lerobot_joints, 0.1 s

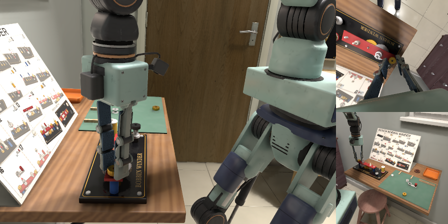R joints -11 41 -4 95 3 44 -13, 554 77 874, 0 0 -100, -32 95 0, 28. Torso joints 360. Base. Camera 689 492 1137, -46 -81 -35, -88 47 7
{"j1.pos": -11.1, "j2.pos": 41.4, "j3.pos": -3.7, "j4.pos": 94.7, "j5.pos": 3.4, "j6.pos": 44.2, "j7.pos": -12.8, "grip.pos": 21, "t1.pos": 360.2, "forward.pos": 0.0, "left.pos": 0.0, "turn_left.pos": 0.0}

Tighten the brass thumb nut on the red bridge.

{"j1.pos": -15.7, "j2.pos": 41.9, "j3.pos": -10.1, "j4.pos": 94.5, "j5.pos": 9.7, "j6.pos": 44.7, "j7.pos": 9.5, "grip.pos": 14, "t1.pos": 360.2, "forward.pos": 0.0, "left.pos": 0.2, "turn_left.pos": 0.0}
